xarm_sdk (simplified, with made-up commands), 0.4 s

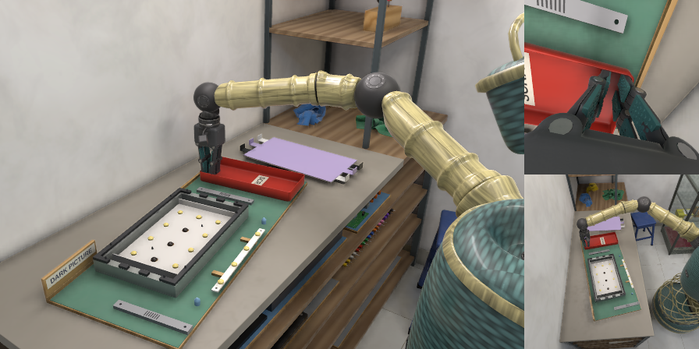R 972 -313 47, 0 1 -100, 99 17 1, 15. Camera 29 712 741, 52 -72 -46, -80 -59 1
arm.set_servo_cartesian([972.0, -313.2, 46.8, 179.7, -0.4, 99.8])
arm.set_gripper_position(114)

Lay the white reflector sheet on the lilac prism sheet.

arm.set_servo_cartesian([969.9, -314.6, 76.0, 179.6, -0.3, 99.8])
